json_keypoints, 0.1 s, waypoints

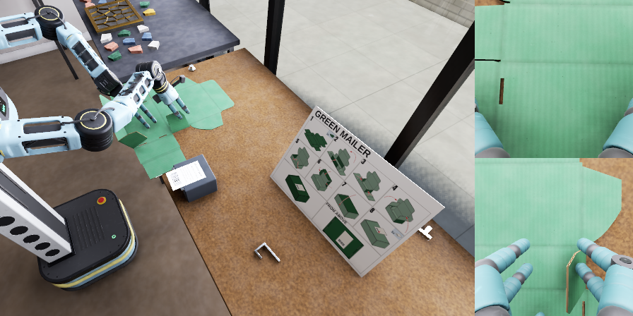R 634 -63 841, 35 2 -94, 1 -100 -2, 57, tips 19 -37 131, 19 36 131, -19 37 131, -19 -37 131. L 515 55 783, 43 1 -90, 1 -100 -1, 112, tips 18 95 113, 19 -94 113, -19 -95 112, -19 97 111. Base. Camera 398 -933 1629, 31 53 -79, 86 -51 -1
{"right": {"points": [592.2, -65.4, 953.1, 634.0, -24.5, 841.4, 634.7, -101.9, 840.1], "thumb": [18.6, -37.1, 130.9], "index": [18.6, 36.5, 130.8], "middle": [-18.6, 37.2, 131.1], "ring": [-18.6, -36.9, 131.1]}, "left": {"points": [464.0, 53.9, 891.6, 515.9, -10.9, 782.8, 514.9, 120.8, 783.5], "thumb": [18.1, 94.7, 112.7], "index": [18.6, -94.3, 112.8], "middle": [-18.6, -95.1, 112.0], "ring": [-18.6, 96.5, 110.7]}, "base": [0.0, 0.0, 0.000]}

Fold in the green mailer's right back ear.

{"right": {"points": [592.0, -34.9, 925.4, 634.5, 4.5, 813.4, 635.0, -73.4, 813.2], "thumb": [18.6, -37.5, 130.7], "index": [18.6, 36.7, 130.8], "middle": [-18.6, 34.6, 131.1], "ring": [-18.6, -37.1, 131.1]}, "left": {"points": [461.9, 53.5, 878.7, 514.5, -12.1, 770.7, 515.2, 119.6, 771.3], "thumb": [18.2, 94.1, 113.0], "index": [18.6, -94.9, 112.5], "middle": [-18.6, -87.7, 117.0], "ring": [-18.6, 88.4, 117.3]}, "base": [0.0, -0.1, 0.000]}
